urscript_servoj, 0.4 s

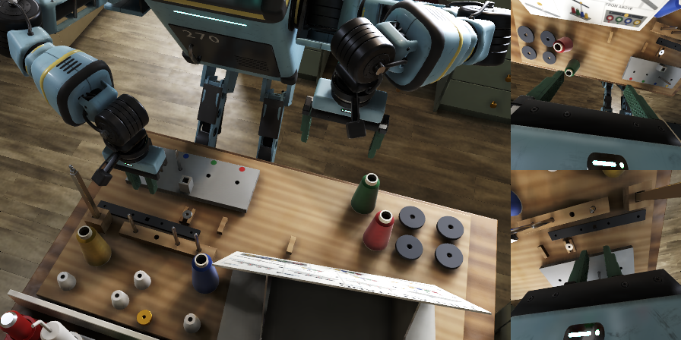R joints 130 15 -103 89 102 -81 72, 517 -31 123, 0 0 -100, -1 -100 0, 28. L joints 157 64 -102 109 114 -105 47, 429 342 304, 0 -2 -100, 2 -100 2, 110. Torso joints 382. Base. Camera 985 360 966, -56 -17 -81, -30 95 0
servoj([2.2763, 0.2654, -1.7913, 1.5463, 1.7764, -1.4083, 1.2514]) # right
rq_move(191) # right
servoj([2.7450, 1.1169, -1.7809, 1.8971, 1.9911, -1.8351, 0.8259]) # left
rq_move(0) # left
set_torso([0.382])
set_base([0.000, 0.000, 0.0000])

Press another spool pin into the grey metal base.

servoj([2.2536, 0.1997, -1.7800, 1.2616, 1.7907, -1.4580, 1.0406]) # right
servoj([2.7472, 1.1165, -1.7796, 1.8962, 1.9929, -1.8371, 0.8263]) # left
set_torso([0.381])
set_base([0.000, 0.000, -0.0001])
